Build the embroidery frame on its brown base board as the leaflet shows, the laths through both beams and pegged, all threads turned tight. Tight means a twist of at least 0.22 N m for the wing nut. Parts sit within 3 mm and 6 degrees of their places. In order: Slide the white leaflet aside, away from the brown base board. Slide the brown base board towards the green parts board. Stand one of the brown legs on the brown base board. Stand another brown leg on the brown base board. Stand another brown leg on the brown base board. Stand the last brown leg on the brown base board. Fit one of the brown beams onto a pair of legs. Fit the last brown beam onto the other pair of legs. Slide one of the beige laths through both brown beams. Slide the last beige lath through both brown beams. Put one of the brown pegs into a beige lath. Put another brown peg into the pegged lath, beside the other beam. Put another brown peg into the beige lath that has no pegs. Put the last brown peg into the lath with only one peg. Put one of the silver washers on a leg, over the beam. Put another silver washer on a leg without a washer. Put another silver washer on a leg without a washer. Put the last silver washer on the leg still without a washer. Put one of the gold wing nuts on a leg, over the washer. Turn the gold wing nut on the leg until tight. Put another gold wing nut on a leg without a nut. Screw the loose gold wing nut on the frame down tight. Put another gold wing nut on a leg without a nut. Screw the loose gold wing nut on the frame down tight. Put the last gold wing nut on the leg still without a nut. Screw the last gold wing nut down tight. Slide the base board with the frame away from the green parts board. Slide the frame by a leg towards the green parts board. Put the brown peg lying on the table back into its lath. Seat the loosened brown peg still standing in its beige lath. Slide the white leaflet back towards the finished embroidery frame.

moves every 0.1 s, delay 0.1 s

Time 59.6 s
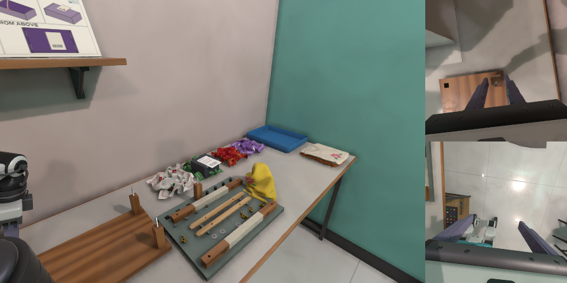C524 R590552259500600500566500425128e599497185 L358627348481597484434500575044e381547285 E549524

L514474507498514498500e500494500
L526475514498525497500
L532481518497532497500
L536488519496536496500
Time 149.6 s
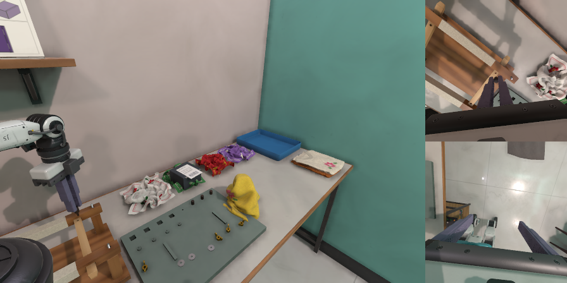C524 R590552259500600500566500425128e599497185 L394610370500600500506500600013e385534296 E549524

L499503500
L498504500
L497504500
L497505500
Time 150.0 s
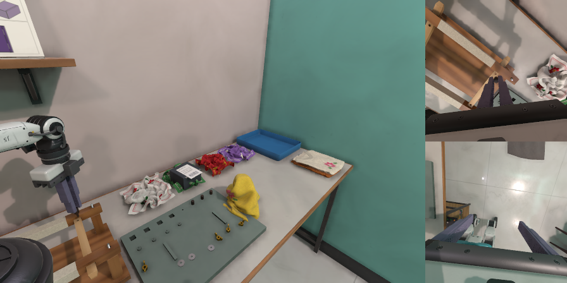C524 R590552259500600500566500425128e599497185 L393611370500600500506500600013e385535296 E549524

L497505499
L498505499
L498505500
L499505501
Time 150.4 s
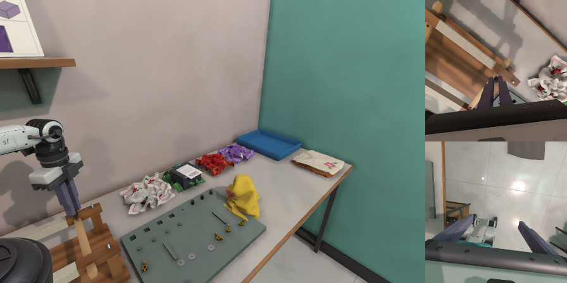C524 R590552259500600500566500425128e599497185 L392613370500600500506500600013e385535296 E549524

L500505500
L500505499
L500505500
L500505500
